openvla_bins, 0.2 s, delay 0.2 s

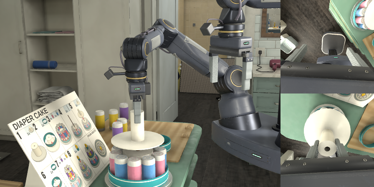R -11 77 1199, 2 97 23, -8 -23 97, 43. L 238 -32 987, 2 97 23, -50 -19 85, 110. Base. Camera 576, -2 -97 -23

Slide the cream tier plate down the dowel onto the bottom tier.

128 135 130 128 128 128 76 128 128 128 128 128 128 255 128 128 128
